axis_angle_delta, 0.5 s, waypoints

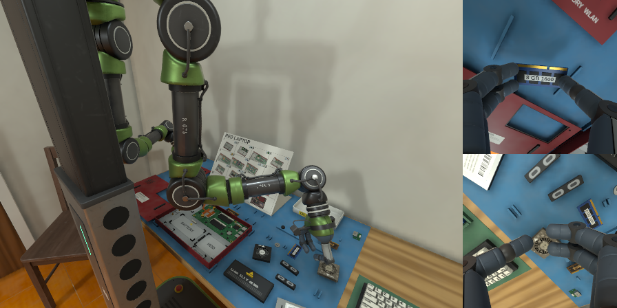R 266 -492 105, 0 0 -100, 50 87 0, 14, tips 0 -16 130, 12 15 131, -12 15 130. L 372 309 77, 0 1 -100, 49 -87 -1, 48, tips 0 32 145, 12 -33 146, -12 -33 147. Base. Camera -245 -623 652, 68 61 -41, 67 -74 0

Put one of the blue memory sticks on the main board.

right position: 0.0 0.0 0.0; gripper: 1.4; thumb: 0.0 0.0 0.0; index: 0.0 0.0 0.0; middle: 0.0 0.0 0.0
left position: -4.9 -20.9 0.0; rotation: -0.02 -0.02 -1.00 16.3; gripper: 3.4; thumb: 0.0 -0.6 -0.1; index: 0.0 0.4 -0.1; middle: 0.0 0.5 -0.1
base: 0.0 0.0 0.0
